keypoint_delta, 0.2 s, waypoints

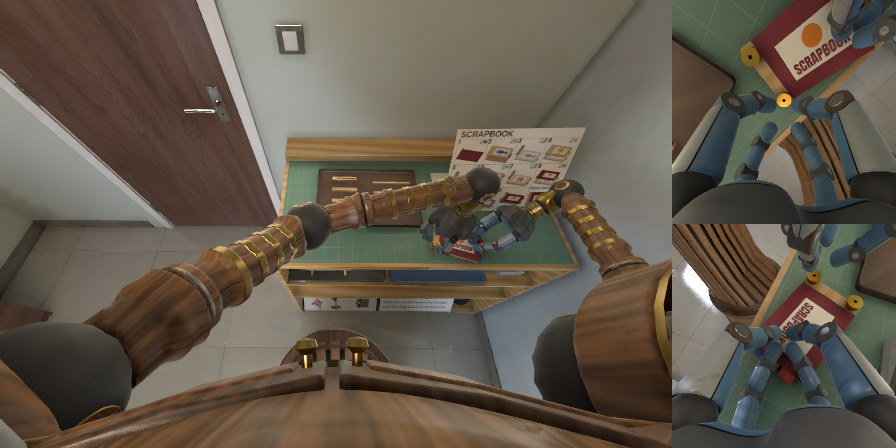R 479 808 384, -71 64 -28, 17 54 83, 14, tips 0 -18 179, 18 -1 179, 0 16 177, -15 0 178. L 338 768 383, 0 100 0, 99 0 -15, 36, tips 0 28 178, 27 0 179, 0 -27 179, -28 0 179. Base. Camera 849, 0 87 50, 100 0 0

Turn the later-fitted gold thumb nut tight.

R500504499497490488503508515i500500500m497516507r484503507 L508523506503500499494500501t500500500i500500500m500500500r500500500 B500500500
